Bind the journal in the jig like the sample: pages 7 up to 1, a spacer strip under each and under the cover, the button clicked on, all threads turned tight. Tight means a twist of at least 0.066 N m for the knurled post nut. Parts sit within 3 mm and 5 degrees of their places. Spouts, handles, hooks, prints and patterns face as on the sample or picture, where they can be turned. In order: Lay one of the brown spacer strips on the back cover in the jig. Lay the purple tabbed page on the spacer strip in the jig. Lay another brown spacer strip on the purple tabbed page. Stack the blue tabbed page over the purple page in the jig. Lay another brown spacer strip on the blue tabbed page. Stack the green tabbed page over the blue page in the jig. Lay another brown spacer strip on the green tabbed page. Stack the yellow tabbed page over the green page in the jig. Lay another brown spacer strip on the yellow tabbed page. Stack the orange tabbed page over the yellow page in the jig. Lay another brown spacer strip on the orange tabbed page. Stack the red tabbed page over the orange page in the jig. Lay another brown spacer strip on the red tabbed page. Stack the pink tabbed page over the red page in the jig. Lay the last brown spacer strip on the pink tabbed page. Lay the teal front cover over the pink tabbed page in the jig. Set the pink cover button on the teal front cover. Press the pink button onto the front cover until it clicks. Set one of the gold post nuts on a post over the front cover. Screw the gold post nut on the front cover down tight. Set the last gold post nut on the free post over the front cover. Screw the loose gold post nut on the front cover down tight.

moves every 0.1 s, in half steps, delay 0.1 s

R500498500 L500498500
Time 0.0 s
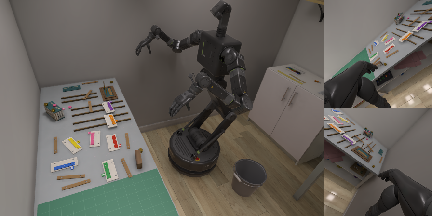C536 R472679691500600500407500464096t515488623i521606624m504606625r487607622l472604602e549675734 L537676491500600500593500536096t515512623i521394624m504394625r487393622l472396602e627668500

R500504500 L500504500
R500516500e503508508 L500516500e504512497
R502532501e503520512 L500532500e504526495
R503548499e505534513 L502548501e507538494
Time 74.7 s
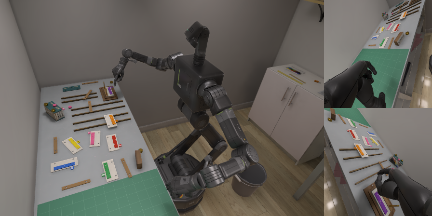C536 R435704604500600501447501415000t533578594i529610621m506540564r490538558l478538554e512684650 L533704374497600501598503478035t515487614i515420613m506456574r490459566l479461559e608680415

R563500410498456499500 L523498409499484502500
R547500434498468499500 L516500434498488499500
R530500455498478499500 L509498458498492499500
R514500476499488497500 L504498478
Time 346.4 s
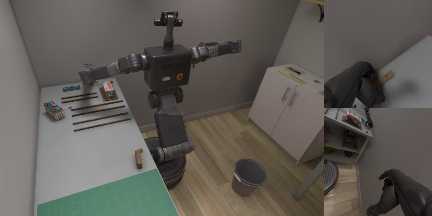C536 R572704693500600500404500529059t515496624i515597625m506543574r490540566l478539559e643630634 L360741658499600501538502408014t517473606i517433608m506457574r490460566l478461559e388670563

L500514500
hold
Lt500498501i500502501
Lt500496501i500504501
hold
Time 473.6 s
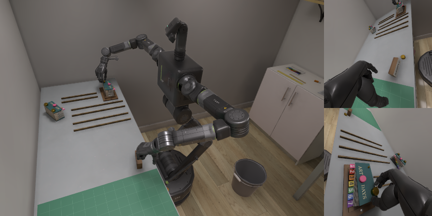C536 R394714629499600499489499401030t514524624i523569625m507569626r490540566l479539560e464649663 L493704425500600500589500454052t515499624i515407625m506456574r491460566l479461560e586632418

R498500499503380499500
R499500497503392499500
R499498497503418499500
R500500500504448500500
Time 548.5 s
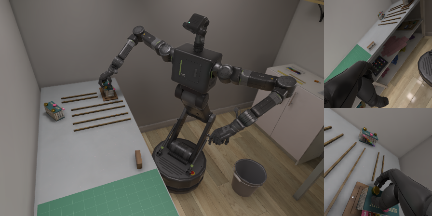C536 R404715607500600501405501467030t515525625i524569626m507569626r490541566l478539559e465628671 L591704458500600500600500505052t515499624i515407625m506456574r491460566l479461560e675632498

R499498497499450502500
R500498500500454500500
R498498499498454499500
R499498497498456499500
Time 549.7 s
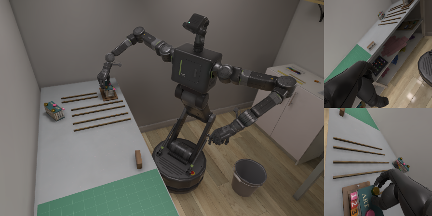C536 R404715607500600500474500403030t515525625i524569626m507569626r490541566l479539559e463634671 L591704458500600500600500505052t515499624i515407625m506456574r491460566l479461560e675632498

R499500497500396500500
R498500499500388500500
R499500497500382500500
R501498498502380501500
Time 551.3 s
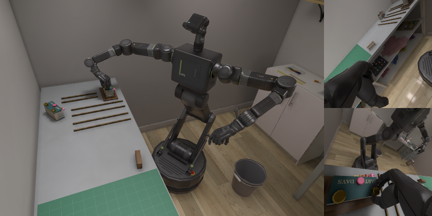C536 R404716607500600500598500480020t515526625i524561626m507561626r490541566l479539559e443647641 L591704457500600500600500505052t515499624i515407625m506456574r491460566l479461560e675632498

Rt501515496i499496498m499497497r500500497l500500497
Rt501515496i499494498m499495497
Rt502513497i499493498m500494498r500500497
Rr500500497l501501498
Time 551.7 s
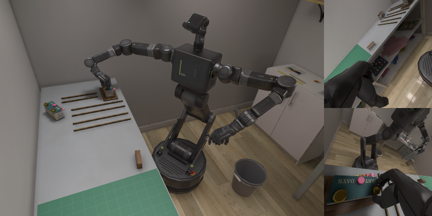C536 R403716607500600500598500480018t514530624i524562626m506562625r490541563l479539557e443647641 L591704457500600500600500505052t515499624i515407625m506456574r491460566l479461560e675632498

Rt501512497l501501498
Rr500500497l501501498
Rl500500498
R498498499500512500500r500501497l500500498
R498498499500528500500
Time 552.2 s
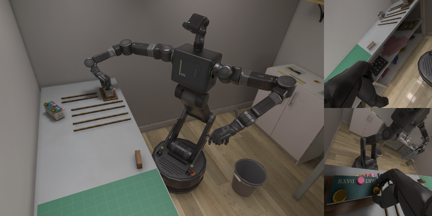C536 R403716607500600500598500479017t514529625i524562626m506561626r490541559l479540554e443647641 L591704457500600500600500505052t515499624i515407625m506456574r491460566l479461560e675632498

R498498499500558500500r500501498l500501498
R500498500500588500500
R500498500500608500500r499501498
R499498502500616500500
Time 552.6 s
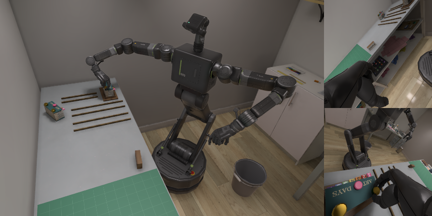C536 R403716607500600501578500438017t514529625i524562626m506561626r490542557l479541552e448645651 L591704457500600500600500505052t515499624i515407625m506456574r491460566l479461560e675632498

R499498502500618500500
R499498502500620500500e564466584
R501498503500612500500
R501500503499602502500
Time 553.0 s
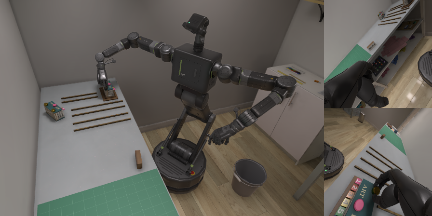C536 R403716607501600501507501400017t514530624i524562626m506561626r490542556l478541551e460638667 L591704458500600500600500505052t515499624i515407625m506456574r491460566l479461560e675632498

R501500503501590503500
R500500500501572503500
R500500500500552500500
R500500500500540500500
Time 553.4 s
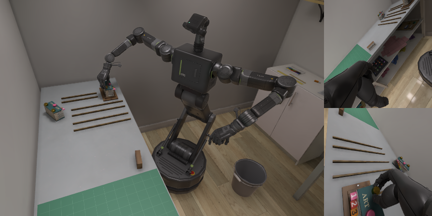C536 R403716607500600500452500412017t514530624i524563626m506562626r490542556l478541551e465630672 L591704458500600500600500505052t515499624i515407625m506456574r491460566l479461560e675632498

R499500502502538501500
R500500500502538501500
R502500501500538500500e496474489
R502500501501540498500
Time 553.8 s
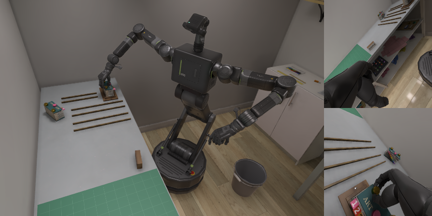C536 R403716607500600500430500428017t514530624i524563626m506562626r490542556l478541551e465624670 L591704457500600500600500505052t515499624i515407625m506456574r491460566l479461560e675632498

R502500501501542498500
R500502500502544501500
R500502500502544501500
R500500500502544501500
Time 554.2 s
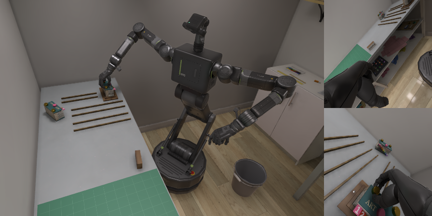C536 R403716607500600500413500451017t514530624i524563626m506562626r490542556l478541551e465626671 L591704457500600500600500505052t515499624i515407625m506456574r491460566l479461560e675632498

R500500500501556498500
R500500500501584498500
R500500500503606499500
R501500498502616501500
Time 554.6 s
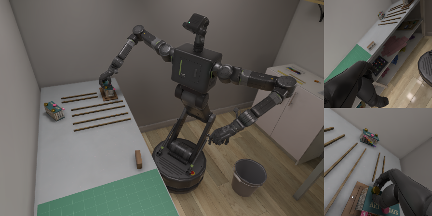C536 R403716607501600499400501497017t514530624i524563626m506561626r490542556l478541551e461632668 L591704458500600500600500505052t515499624i515407625m506456574r491460566l479461560e675632498

R501500498502618501500
R501500498503616499500
R501500498503604499500
R501498498503578499500
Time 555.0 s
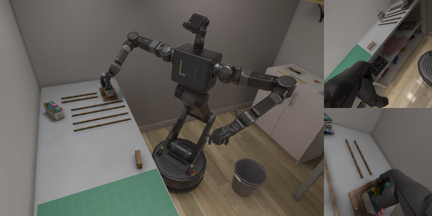C536 R404716607500600499429500571017t514530624i524563626m506561626r490542556l478541551e450643656 L591704457500600500600500505052t515499624i515407625m506456574r491460566l479461560e675632498

R502498501501548498500t501506499i499496499m500497499
R502498501501522498500t500501500i500499500m500499500
Rt500499500i500501500m500501500
Rt500499500i500502500m500502500
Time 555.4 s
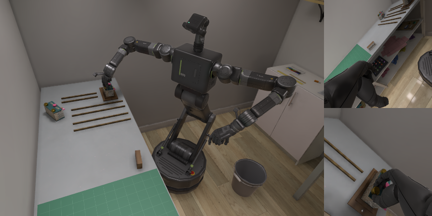C536 R404716607500600500453500588019t514529625i524563626m506562626r490542556l478541551e448645652 L591704457500600500600500505052t515499624i515407625m506456574r491460566l479461560e675632498

Rt500498500i500502500m500503500
Rt500498500i500503500m500503500
Rt500495500i500505500m500506500r500498502l500499502
Rt501497499r500498506l500498505
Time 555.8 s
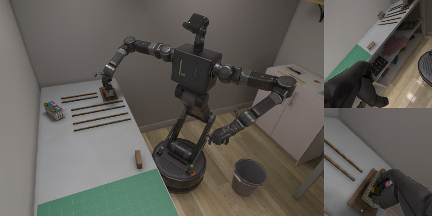C536 R404716607500600500453500588024t514526625i524566626m506565626r490542556l478541551e448645652 L591704457500600500600500505052t515499624i515407625m506456574r491460566l479461560e675632498

Ri499502499l500499504
Rt501500500
R499496497500492500500r500500502l501500502
R497492496500474500500m500500499r500500502
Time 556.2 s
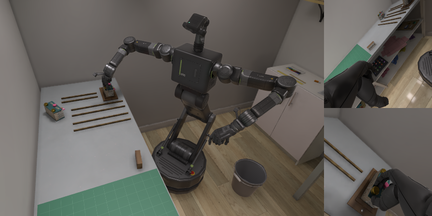C536 R404716607500600500453500588030t515524624i524569625m506569626r490540562l478540556e448645652 L591704457500600500600500505052t515499624i515407625m506456574r491460566l479461560e675632498

R496490498500448500500t500501500r500500502
R498494499499418502500r500500502l500500502
R500498500499396502500r500500502
R500498500498386499500r500500502l500500502e557448567
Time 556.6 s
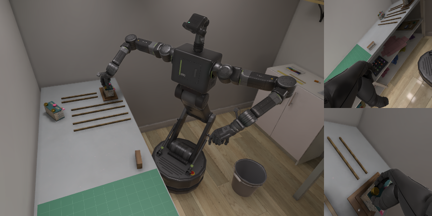C536 R403715607500600500420500560030t515524625i523569625m506569625r490540564l478539558e454638661 L591704457500600500600500505052t515499624i515407625m506456574r491460566l479461560e675632498

R500498500498384499500
R499498497498384499500
R501500498500396500500
R499498497497422501500
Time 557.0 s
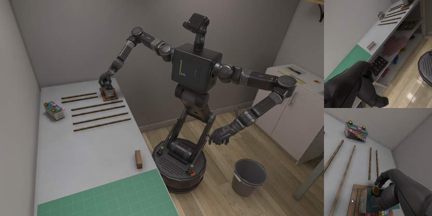C536 R404715607501600501401501485030t515524625i523569625m506569625r490540566l478539559e464629671 L591704458500600500600500505052t515499624i515407625m506456574r491460566l479461560e675632498

R496498498497444501500
R498498499498454499500
R498498499500456500500
R498498499500456500500
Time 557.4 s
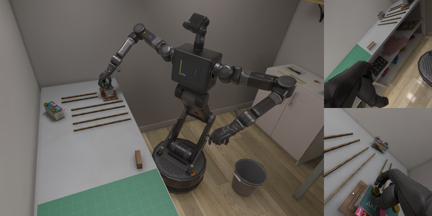C536 R404715607501600500415501447030t515524625i523569625m506569625r490540566l478539559e465624670 L591704457500600500600500505052t515499624i515407625m506456574r491460566l479461560e675632498

R498500499500458500500
R498500499499462502500e502514505
R499498497499462502500
R500498496500460500500
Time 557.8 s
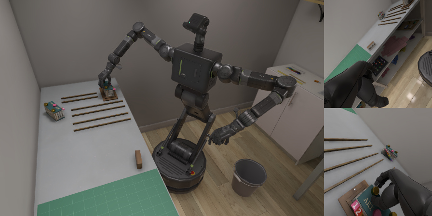C536 R403715607500600500433500426030t515524625i523569625m506569625r490540566l478539559e465625671 L591704457500600500600500505052t515499624i515407625m506456574r491460566l479461560e675632498

R500498496501460498500
R500500496500460500500
R499500497500444500500
R501500498500424500500
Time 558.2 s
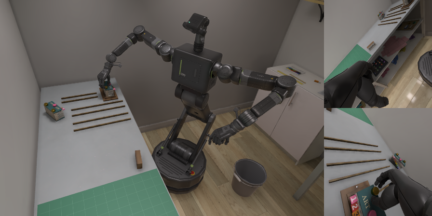C536 R403715607500600500456500410030t515524625i523569625m506569625r490540566l478539560e465632671 L591704458500600500600500505052t515499624i515407625m506456574r491460566l479461560e675632498

R499498497498408499500
R499498497500396500500
R499498497500386500500
R499498497500382500500
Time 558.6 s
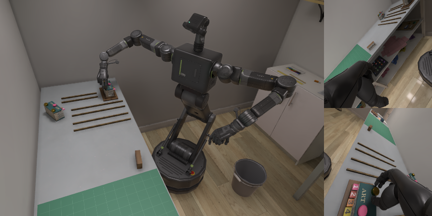C536 R403715607500600500521500402030t515524625i523569625m506569625r490540566l478539560e455640662 L591704458500600500600500505052t515499624i515407625m506456574r491460566l479461560e675632498

R501500498500382500500
R501500498502382501500
R501500498502392501500
R500500500502416501500
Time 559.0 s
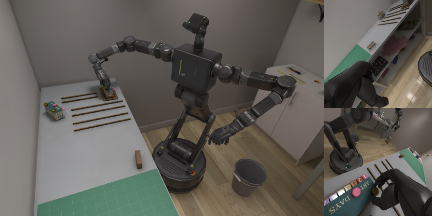C536 R403715607500600499585500448030t515524625i523569625m506569625r490540566l478539560e445646646 L591704458500600500600500505052t515499624i515407625m506456574r491460566l479461560e675632498

R500502500503446499500
R500504500503474499500
R500506500502490501500t500504500i500497501m500497501
Rt500505500m500496501
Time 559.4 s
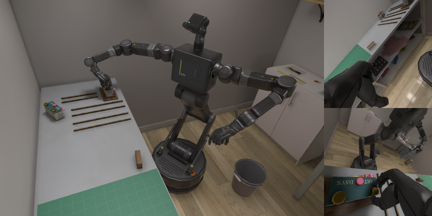C536 R403715607501600500598499479030t515525625i523569625m506569625r490540566l478539560e443648641 L591704457500600500600500505052t515499624i515407625m506456574r491460566l479461560e675632498

Rt500505500i500495500m500495500
Rt500502500i500493500m500494500
Rt500500499i500493500m500494500
Rt500502499i500499499m500499499
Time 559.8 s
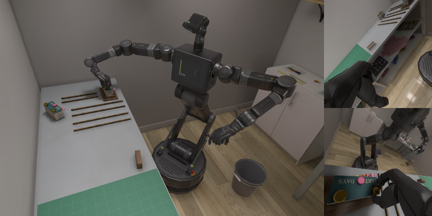C536 R403716607500600500598500479021t515528625i524564626m506564626r490540566l478539560e443648641 L591704457500600500600500505052t515499624i515407625m506456574r491460566l479461560e675632498

Rt500508498i500498498m500499498l501500499
R500500500t501513497i499497498m500497498r500500497l501500497
Rt501514497i499495499m500495498
Rt501512497i499494499r500500497
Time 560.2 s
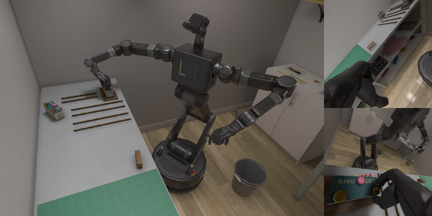C536 R403716607500600500598500479019t515529624i524563625m507563625r490540564l479539558e443648641 L591704457500600500600500505052t515499624i515407625m506456574r491460566l479461560e675632498

Rr500500497l501500498
Rl501501498
Rr500500497l501501498
R501498498500502500500r500501497l500500498
